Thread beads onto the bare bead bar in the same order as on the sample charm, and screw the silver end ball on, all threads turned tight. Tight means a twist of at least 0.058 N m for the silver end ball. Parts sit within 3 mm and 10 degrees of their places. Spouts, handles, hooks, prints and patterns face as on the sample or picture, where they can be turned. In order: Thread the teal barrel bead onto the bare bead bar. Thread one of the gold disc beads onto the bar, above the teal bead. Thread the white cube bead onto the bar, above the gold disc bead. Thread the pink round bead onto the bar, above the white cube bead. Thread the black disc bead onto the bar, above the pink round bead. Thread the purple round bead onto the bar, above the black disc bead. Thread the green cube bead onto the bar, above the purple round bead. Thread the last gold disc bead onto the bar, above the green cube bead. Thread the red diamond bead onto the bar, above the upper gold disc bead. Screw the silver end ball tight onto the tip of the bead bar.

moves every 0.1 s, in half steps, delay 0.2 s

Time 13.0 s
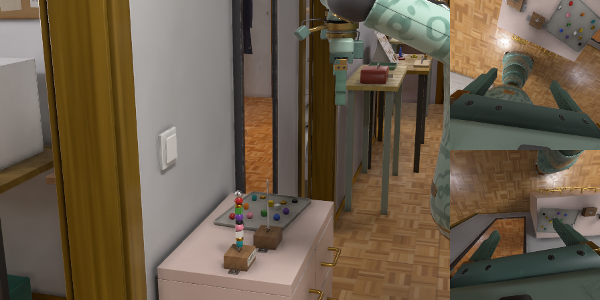C515 R576570693500600500484500401110e644534708 L561569594500600501516500599110e553512521

hold
R500504500 L500504500
R500516500e494530502 L500516500e500510500
R499534498e491556504 L500534500e497524499
R498548501e491566504 L499548498e493538500
R498554501e493564504 L497554499e489542502
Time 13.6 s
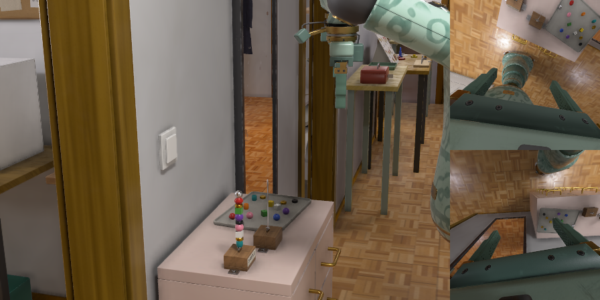C515 R576572693500600500484500401110e643537708 L561571594500600501516499599110e553513521

R501548497e495558503 L500548500e489540502
R502540499e495550503 L502538499e491536501
R500534500e494546502 L502534499e493534500
R502540499e494550502 L502538499e491538501
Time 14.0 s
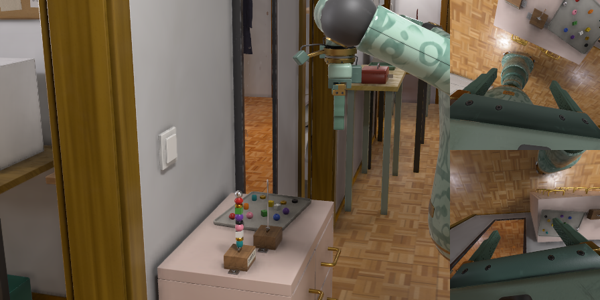C515 R575584693501600500484500401110e642551709 L560583594500600500516500599110e551522521

R502544499e495554503 L500544500e489542502
R502540499e494552502 L500538500e489538502
R502526499e492548503 L503526501e494530502
R502510499 L504510499
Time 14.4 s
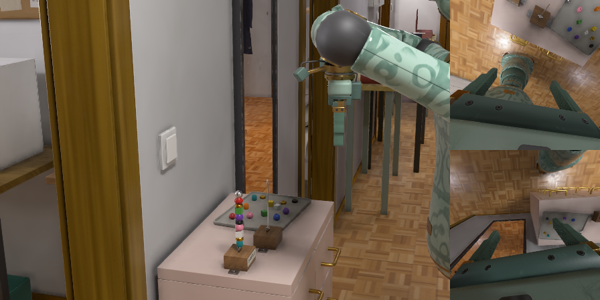C515 R575592693500600500484500401110e641562709 L560591594500600501516500599110e549530522

R502500499
hold
hold
hold
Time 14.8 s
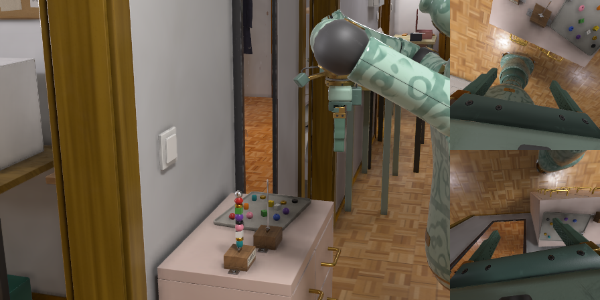C515 R576595693500600500484500401110e640568709 L561594594500600501516500599110e548534522

hold
hold
R501502497
R498504494498502501500
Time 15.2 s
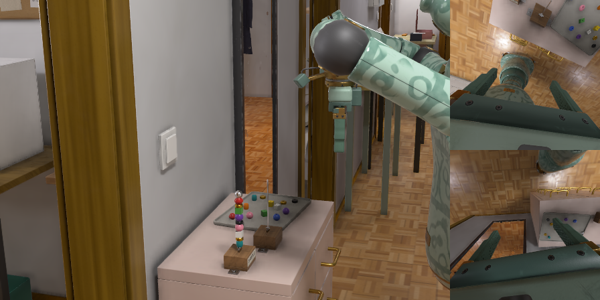C515 R576595693500600500484500401110e640568709 L561594594500600500516500599110e548534522

R494506492498502504500
R491508489496504505500
R487512484494504506500
R483514482496504508500
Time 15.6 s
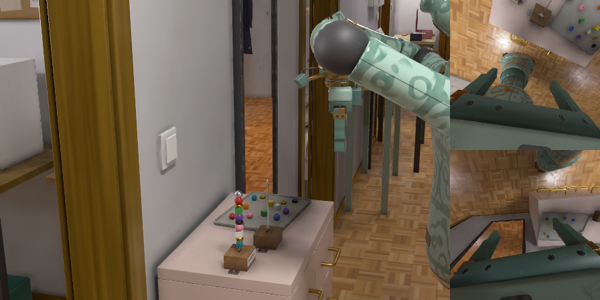C515 R575596692499600498483498401110e641568709 L561594594500600500516500599110e548534522

R481514482495504511500
R476516478494504513500
R471518478494502516500
R466518477493502519500
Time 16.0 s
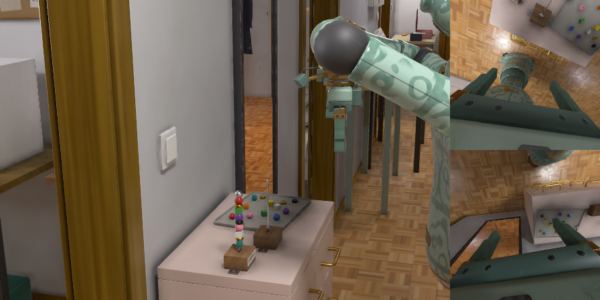C515 R571599688492600495480493402110e641568709 L561594594500600500516500599110e548534522

R458516477494502521500
R453514476495500525500
R447512478497496531500
R442508481498494537500
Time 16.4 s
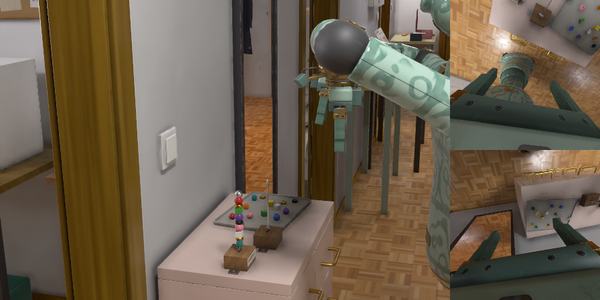C515 R562603683479597491480486403110e641569709 L561594594500600500516500599110e548534522

R438500486502492542500
R433492489507488546500
R431482493513486552500
R431470498519482557500
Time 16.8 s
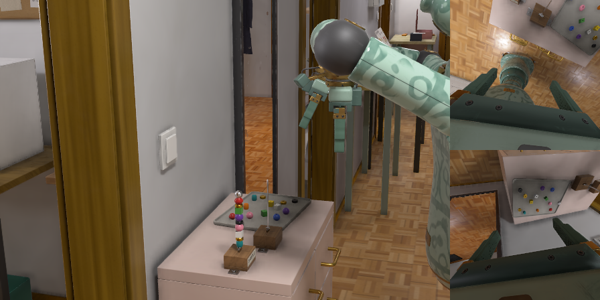C515 R549605680453588489489482402110e642570709 L561594594500600500516500599110e548534522

R433454501525476560500
R441444501535470563500 L502498499
R451434494542468566500
R466428484546464565500
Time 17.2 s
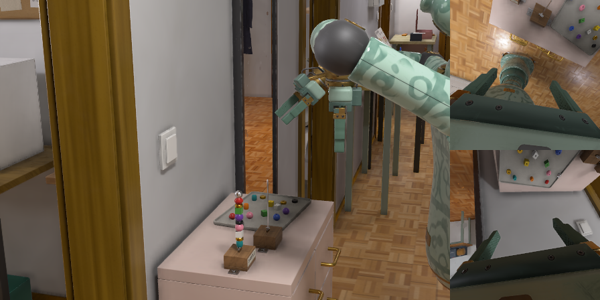C515 R534597679423563491510497401110e644571709 L561594594500600500516500599110e548534522

R483426471552460564500
R499432455557456563500
R515440440558454562500
R531452427562452560500
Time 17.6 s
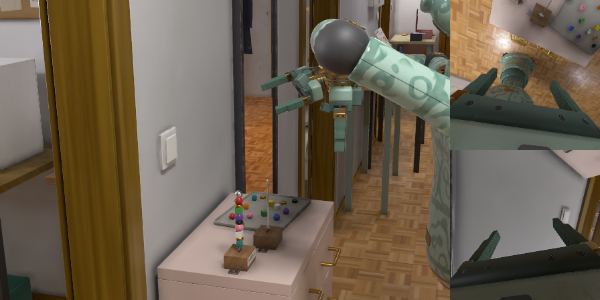C515 R528585676406530484526535410110e648572709 L561594594500600500516500599110e548534522

R544466418565448558500
R556482415565446555500
R566500415569448553500e512502499
R570512422570448552500e507508500
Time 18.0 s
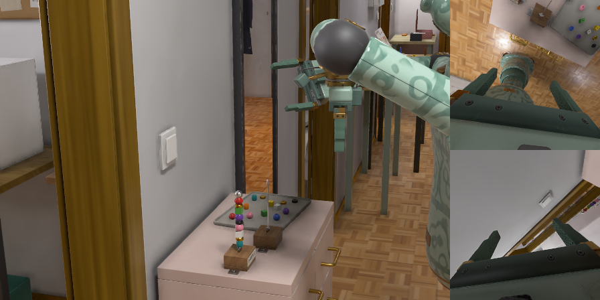C515 R535574659412500452525585454110e652572708 L561594594500600500516500599110e548534522

R569528430572448551500
R565542442572450551500
R562552456571454549500
R558558471572454546500
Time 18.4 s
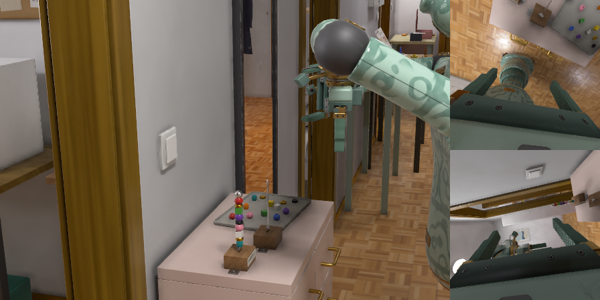C515 R548577644433502426500600502110e653572708 L561594594500600500516500599110e548534522

R550564486569456543500
R542568498565456541500
R538568511562458536500
R533566521560460532500e492506503 Le500498500
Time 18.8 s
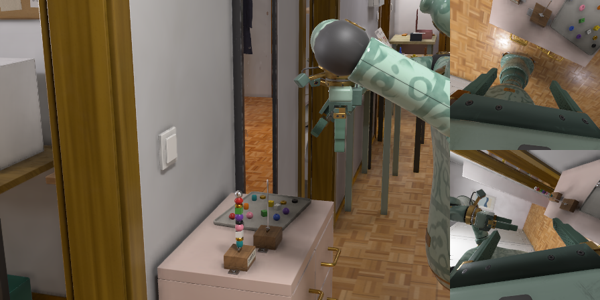C515 R562591637459529413454575547110e653571708 L561594594500600500516500599110e548534522

R527562530557462527500e492508503
R522558536553466522500
R518554538547470517500
R515546541543472514500
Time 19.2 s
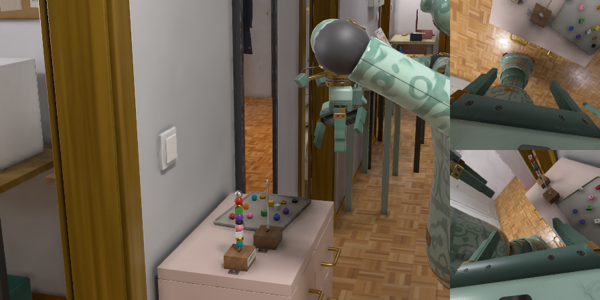C515 R569605642474557422425538553110e652572708 L561594594500600501516500599110e548534522

R513538542541474511500
R511532541537478509500
R508528538532480508500
R505520533526484507500
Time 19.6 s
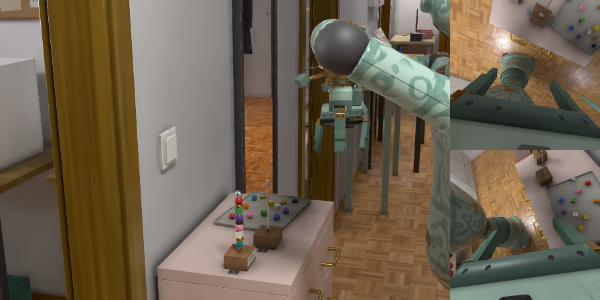C515 R572615651481577439412514544110e651572708 L561594594500600500516500599110e548534522

R504516528522486504500
R504512524518490502500
R502508518513494501500
R502504511508496502500
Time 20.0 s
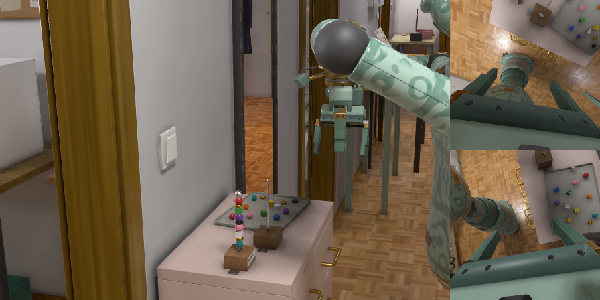C515 R573620658484586452406502535110e650571708 L561594594500600500516500599110e548534522

hold
hold
R500500500
hold
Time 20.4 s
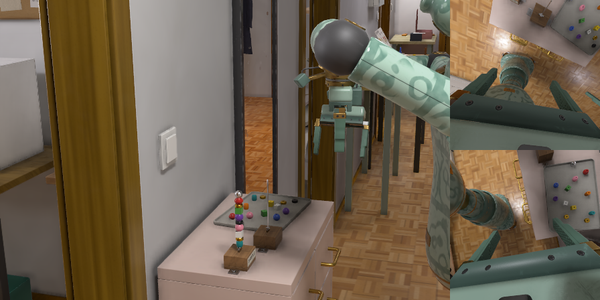C515 R573621661484588456406500533110e650571708 L561594594500600500516500599110e548534522

hold
R479498502 L497502495501504504500
R454498507 L494506487502510511500
R424498512 L486510478504516517500
R402498515e405500505 L482512473506520523500
R391498517500500500500e395494498 L481514472507524524500
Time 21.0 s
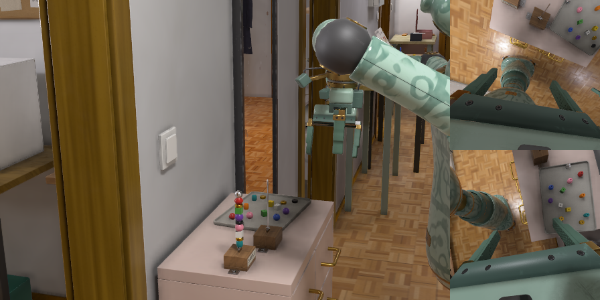C515 R568621661485588455405500533110e645571709 L560595593496600501520500598110e548533520

R391498517e401492492 L481514472509524525500
R396498517 L481514472509524525500
R406498514 L484512472511524524500
R428498512 L485510474511524524500
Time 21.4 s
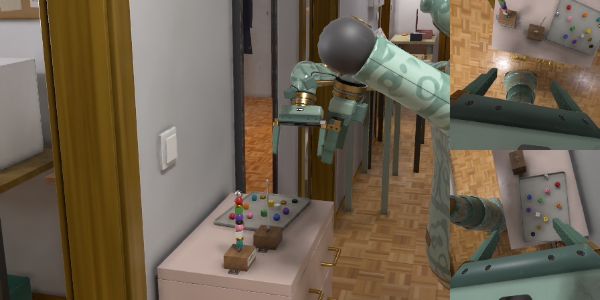C515 R546621665485588455405501532110e624571709 L556598587479597509536499593110e548532513

R453498509 L485512474512522521500
R477498506 L486512476512522521500
R491500501 L487512477513522520500
L489508481514520517500
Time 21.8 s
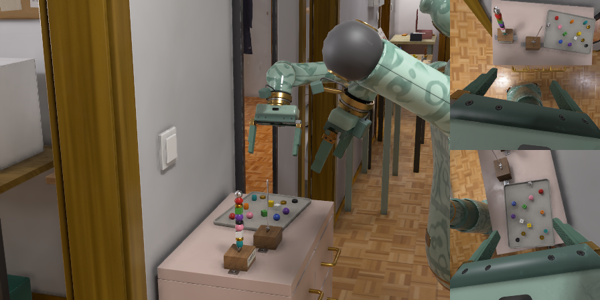C515 R529620668485588455405501532110e609570705 L551601581464590523554500584110e549533502

R500498500 L492506484511514512500
L496504491506508508500
L498502494503504505500
hold
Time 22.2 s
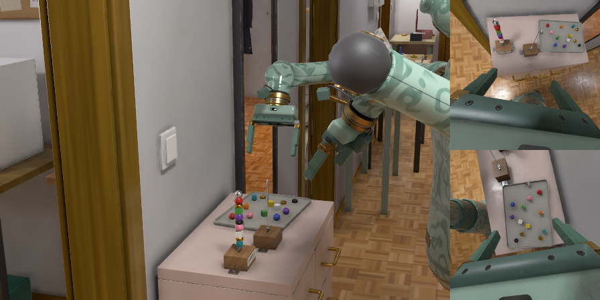C515 R529621668485588455405500533110e608570705 L549603577458584535564500577110e549536492

hold
hold
L500500500500502500500
hold
hold
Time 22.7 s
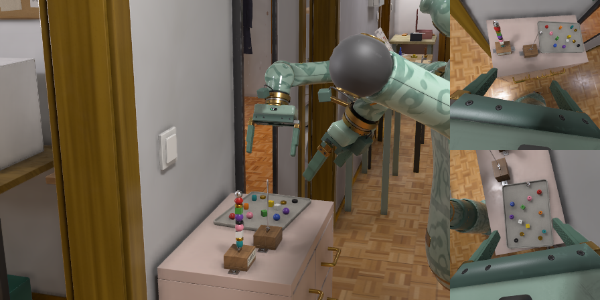C515 R529620668485588456405500533110e608570705 L549603576457582537565500576110e549537490

hold
R491516508500502500460
R479536516500504500460
R464560526500508500460
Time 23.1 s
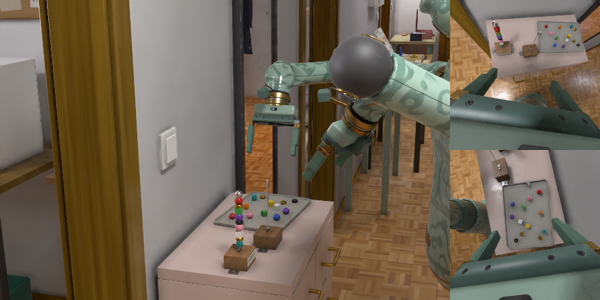C515 R529620668485588456405500533110e608570705 L549603576457582538566500575110e549537489

R456576534500510500460
R462580530500510500460
R474574522500508500490
R486554512 L502498499
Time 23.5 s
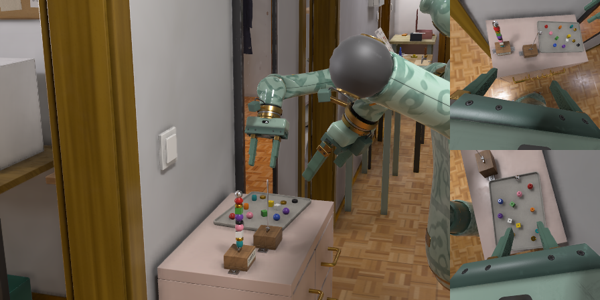C515 R522632673483588456407501537034e603575702 L549603576457582538566500575110e549537489

R493532504
R498514501
hold
hold
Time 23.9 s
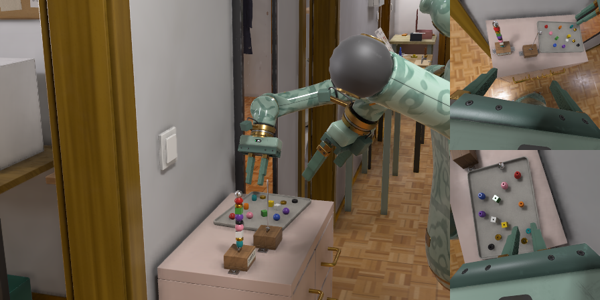C515 R518645676482588456408501540024e599580700 L549603576457582538566500575110e549537489

R502498499
hold
R500502500
R499506503
R501508504
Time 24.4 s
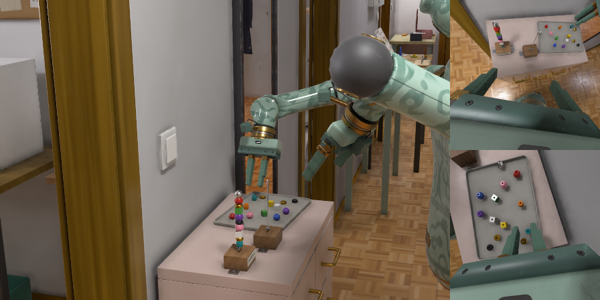C515 R518645676481588457409501540024e599581700 L549603576457582538566500575110e549537489

R501508504
R501510502
R502510499
R500510500
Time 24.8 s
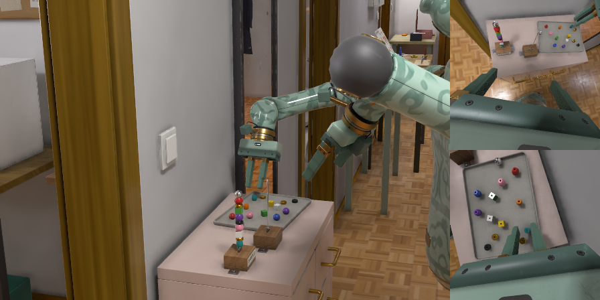C515 R518647677481588457409501540024e598581699 L549603576457582538566500575110e549537489

R500510500
R500510500
R502510499
R502510499
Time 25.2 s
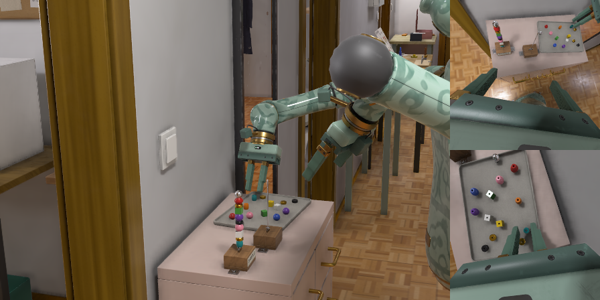C515 R518650677481588457409501540024e598582699 L549603576457582538566500575110e549537489

R502510499
R500510500
R500510500
R500510500
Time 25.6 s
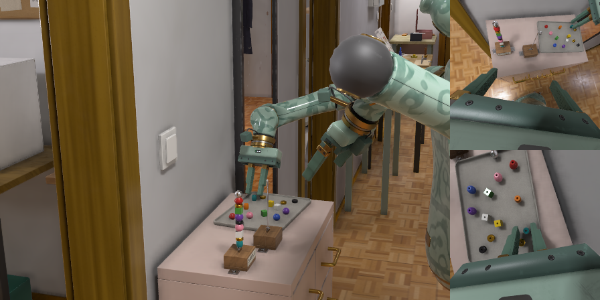C515 R518652677481588457409501540024e598584699 L549603576457582538566500575110e549537489

R502510499
R502510499
R500510500
R500510500
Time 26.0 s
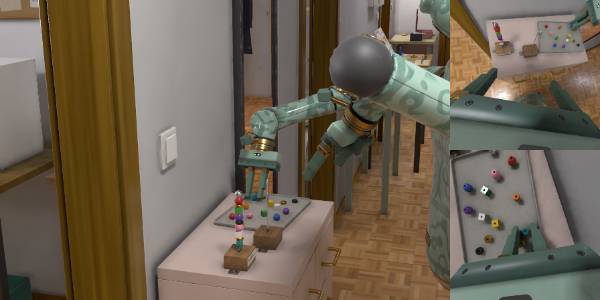C515 R518655677481588457409501540024e597585698 L549603576457582538566500575110e549537489

R502498499
hold
R500500500
hold
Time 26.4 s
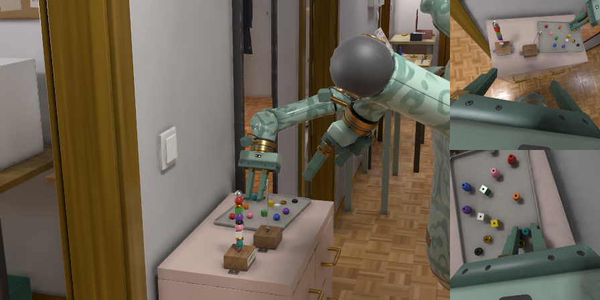C515 R518655677481588457409501540024e597585698 L549603576457582538566500575110e549537489

hold
hold
R500496500
R500494500502500499487
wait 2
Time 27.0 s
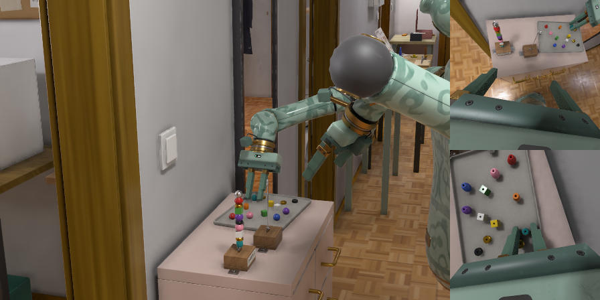C515 R518655677481588457409501540024e597585698 L549603576457582538566500575110e549537489

R500498500500500500497
R500498500500500500496
hold
R502496499
R502478499
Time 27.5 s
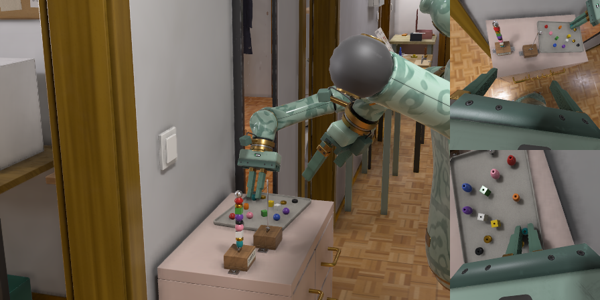C515 R517655677482589457409501540013e597585698 L549603576457582538566500575110e549537489

R501454497
R503428486
R506410465498496501500
R509414441
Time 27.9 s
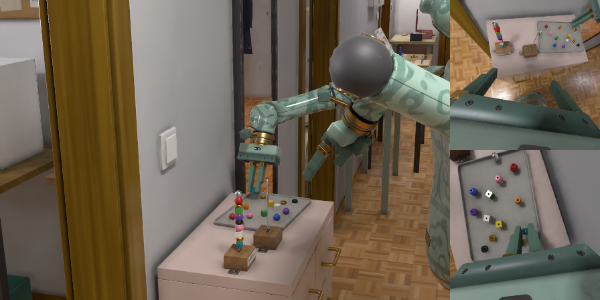C515 R517648677482589457409501541013e598583699 L549603576457582538566500575110e549537489

R510428421500496500500
R512438410500496500500
R513442407500496500500
R513442407499496498500
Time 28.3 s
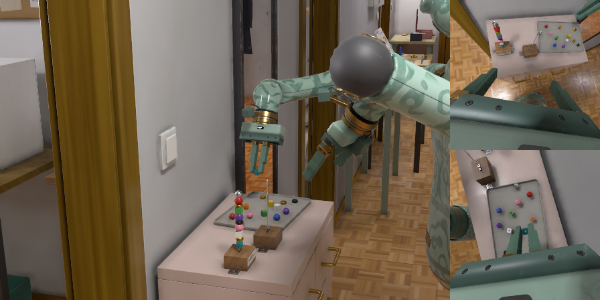C515 R519631663482589457408500538013e600576701 L549603576457582538566500575110e549537489

R512442406497496499500
R513446405498496501500
R513448405500496500500
R513454400499496498500e461476473
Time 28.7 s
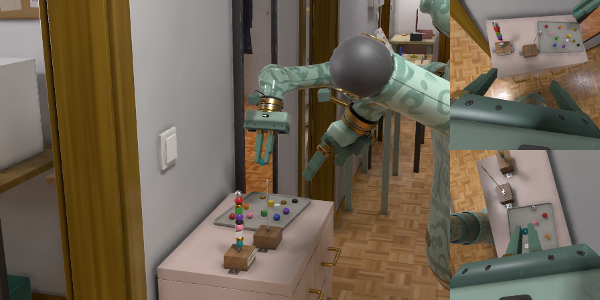C515 R522619643483588456407500536013e597571699 L549603576457582538566500575110e549537489

R513466400497496499500e457478468
R511486408498496501500
R511502423
R507512450
